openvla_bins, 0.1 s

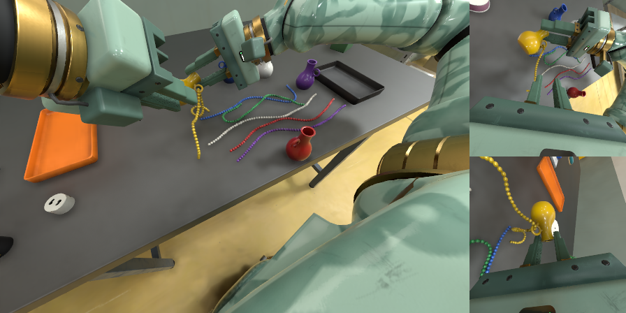R -81 -169 330, -89 25 37, -45 -57 -69, 24. L -79 -83 228, 39 -7 92, 90 -19 -40, 22. Camera 271, 0 -55 -83

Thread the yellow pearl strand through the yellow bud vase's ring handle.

128 128 128 128 128 128 0 128 128 128 128 128 128 51
